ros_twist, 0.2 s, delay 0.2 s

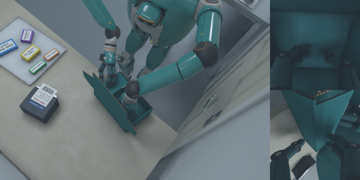R 503 53 916, 66 43 -62, 14 73 66, 55, tips 0 -35 146, 12 40 147, -12 34 147. L 530 210 868, 1 -1 -100, 21 98 0, 24, tips 0 21 144, 12 -21 145, -12 -20 145. Base. Camera 936 355 1963, -43 -14 -89, -61 77 17

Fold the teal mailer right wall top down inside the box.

right_twist: {linear: {x: 0.026, y: 0.040, z: -0.006}, angular: {x: -0.49, y: -0.07, z: -0.10}}
right_gripper: {position: 0.047}
right_thumb: {thumb_x: 0.000, thumb_y: 0.013, thumb_z: 0.000}
right_index: {index_x: 0.000, index_y: 0.014, index_z: -0.002}
right_middle: {middle_x: 0.000, middle_y: -0.013, middle_z: 0.000}
left_twist: {linear: {x: 0.000, y: 0.000, z: 0.000}, angular: {x: 0.00, y: 0.00, z: 0.00}}
left_gripper: {position: 0.033}
left_thumb: {thumb_x: 0.000, thumb_y: 0.006, thumb_z: -0.003}
left_index: {index_x: 0.000, index_y: 0.000, index_z: 0.000}
left_middle: {middle_x: 0.000, middle_y: -0.005, middle_z: -0.003}
cmd_vel: {linear: {x: 0.000, y: 0.000}, angular: {z: 0.00}}
